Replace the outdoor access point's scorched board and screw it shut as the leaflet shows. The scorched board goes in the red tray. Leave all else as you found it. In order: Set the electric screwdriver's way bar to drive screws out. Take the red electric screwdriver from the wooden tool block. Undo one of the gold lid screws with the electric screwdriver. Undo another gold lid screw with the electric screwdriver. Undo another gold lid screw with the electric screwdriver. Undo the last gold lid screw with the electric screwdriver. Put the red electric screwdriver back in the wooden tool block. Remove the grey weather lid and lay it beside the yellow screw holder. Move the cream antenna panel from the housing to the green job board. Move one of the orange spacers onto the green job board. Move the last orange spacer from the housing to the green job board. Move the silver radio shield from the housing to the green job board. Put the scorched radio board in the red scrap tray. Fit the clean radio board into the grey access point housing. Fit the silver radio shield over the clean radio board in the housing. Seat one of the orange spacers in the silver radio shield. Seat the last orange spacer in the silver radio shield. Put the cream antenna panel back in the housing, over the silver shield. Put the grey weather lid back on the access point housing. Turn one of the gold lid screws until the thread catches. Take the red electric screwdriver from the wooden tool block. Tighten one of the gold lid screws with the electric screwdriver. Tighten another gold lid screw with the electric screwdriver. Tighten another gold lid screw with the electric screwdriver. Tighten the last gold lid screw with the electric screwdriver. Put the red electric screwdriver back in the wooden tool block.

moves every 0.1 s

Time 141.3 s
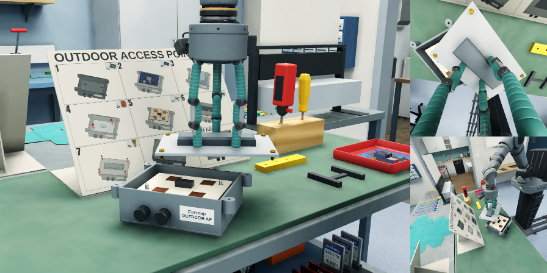C514 R508548437500600500505500600062e548440410

R470500459499519500500
R471503460499518500500
R473506464500516501500
R483510478500510501500
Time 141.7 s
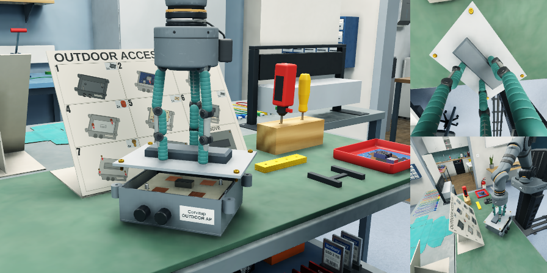C514 R496550420500600500530500595062e540443400

R494513491
R499509499
R500503501
hold
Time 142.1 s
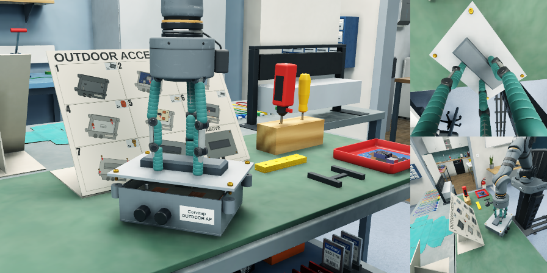C514 R495554419500600499532501595062e538445399

hold
R514497504
R529495507
R541493509500501500500
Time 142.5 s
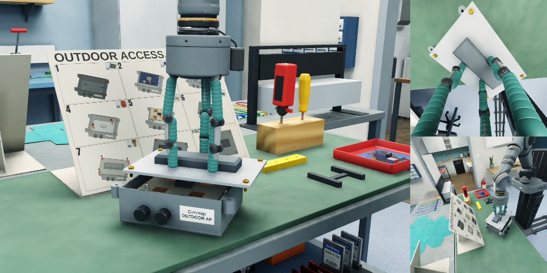C514 R503552421499600499532501595062e542442399

R545492509
R538493508
R528495506
R515498503
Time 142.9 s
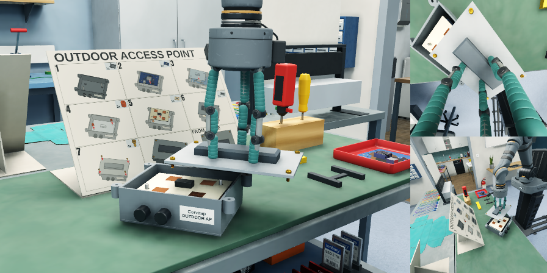C514 R518550424499600499532501595062e553435399

R505499501
hold
hold
hold
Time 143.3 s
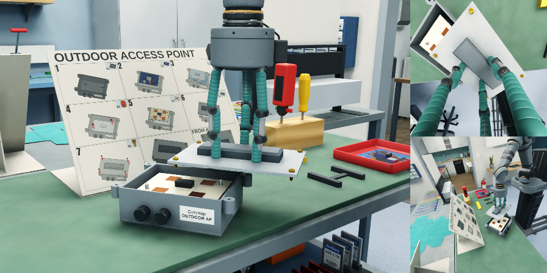C514 R518550424500600499532501595062e553435399

R489501497
R477502494
R467503492
R462503491
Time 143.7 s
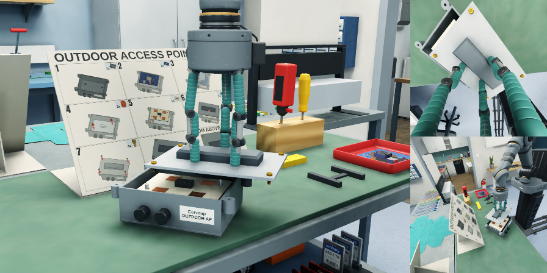C514 R507551422501600499532500595062e548438399

R463503491
R468502493
R479504495
R489505497
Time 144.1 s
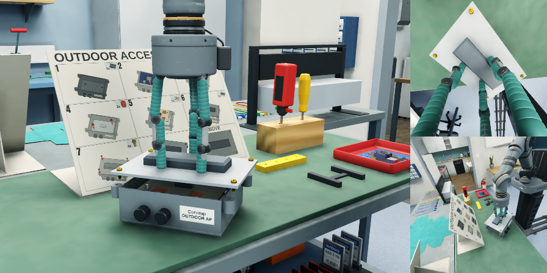C514 R496553419501600500532500595062e539444399

R496503499
hold
hold
hold
R500501501
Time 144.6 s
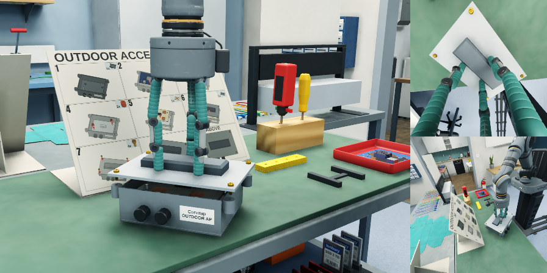C514 R495553419500600500532501595062e538445399

R499501501
R499502501500501500500
R500502500
R500502500
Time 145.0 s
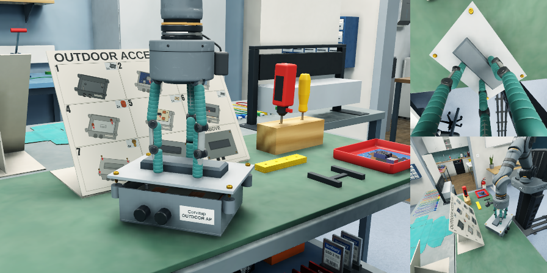C514 R495555419500600499533501594062e538445399

R500503500
R500504500
R501504500
R501504500
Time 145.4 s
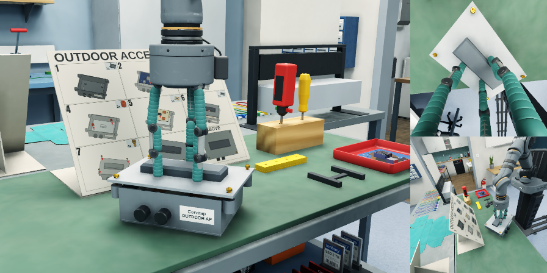C514 R495556419500600499533501594062e537446399

R500503500
R500502499
hold
hold
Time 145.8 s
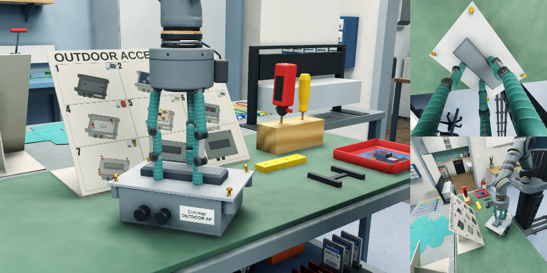C514 R495557419500600500533500594062e536447399

hold
hold
hold
R502499501500500500500
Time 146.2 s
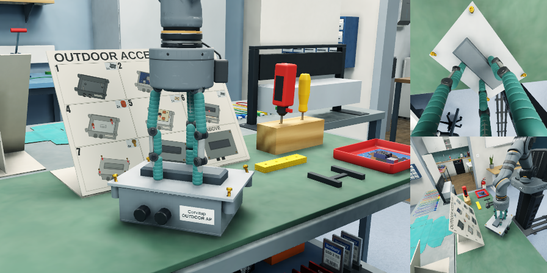C514 R495557419500600500533500594062e536447399

R503500502500499500500
R501500502
R498500501
R497499499
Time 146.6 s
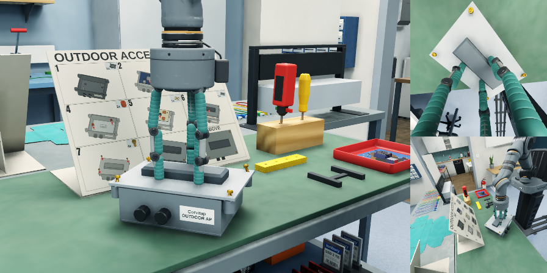C514 R495557420500600500532500595062e536447400

R498499497
R500500496
R503500497
R503499499
